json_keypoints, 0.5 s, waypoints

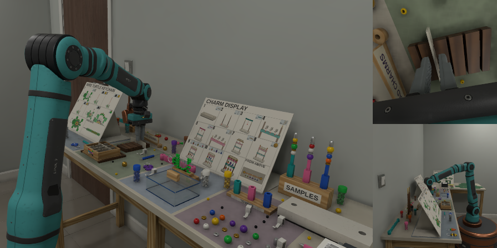R 663 275 850, 0 0 -100, -100 9 0, 14. Base. Camera -167 -714 1233, 74 63 -23, 65 -76 5
{"arm": {"points": [663.2, 275.1, 970.0, 680.2, 273.6, 850.0, 646.3, 276.6, 850.0]}, "base": [0.0, 0.0, 0.000]}

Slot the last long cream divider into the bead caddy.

{"arm": {"points": [663.3, 275.1, 953.9, 680.4, 273.7, 834.0, 646.5, 276.7, 833.9]}}
